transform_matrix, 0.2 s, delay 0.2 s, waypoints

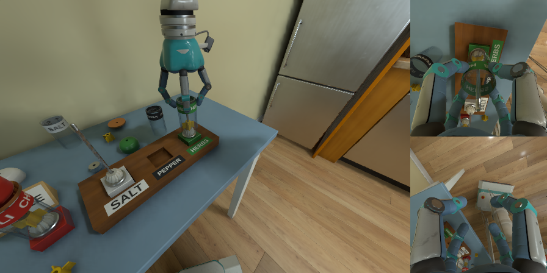R 296 -414 1124, -1 0 -100, -80 59 1, 49, tips 0 -31 123, 32 0 123, 0 31 123, -32 0 123. L 459 -40 970, -1 0 -100, -8 -100 0, 41, tips 0 27 123, 27 0 123, 0 -28 123, -27 0 123. Base. Head -13 42. Camera 158 -18 1127, 73 -16 -67, -22 -98 0
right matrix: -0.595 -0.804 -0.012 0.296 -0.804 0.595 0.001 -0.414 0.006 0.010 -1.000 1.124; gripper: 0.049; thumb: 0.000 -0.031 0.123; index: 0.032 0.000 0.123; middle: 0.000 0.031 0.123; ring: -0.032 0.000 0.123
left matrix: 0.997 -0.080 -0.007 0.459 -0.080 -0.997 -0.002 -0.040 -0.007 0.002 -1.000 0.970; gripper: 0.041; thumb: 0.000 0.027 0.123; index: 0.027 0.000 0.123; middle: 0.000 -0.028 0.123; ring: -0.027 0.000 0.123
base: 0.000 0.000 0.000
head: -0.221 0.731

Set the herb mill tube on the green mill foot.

right matrix: -0.594 -0.804 -0.012 0.296 -0.804 0.595 0.001 -0.413 0.006 0.010 -1.000 1.124; gripper: 0.050; middle: 0.000 0.032 0.123
left matrix: 0.997 -0.079 -0.003 0.459 -0.079 -0.997 0.006 -0.039 -0.003 -0.005 -1.000 0.957; gripper: 0.026; thumb: 0.000 0.017 0.119; index: 0.012 0.000 0.117; middle: 0.000 -0.013 0.117; ring: -0.012 0.000 0.117
base: -0.001 0.000 0.001
head: -0.222 0.729
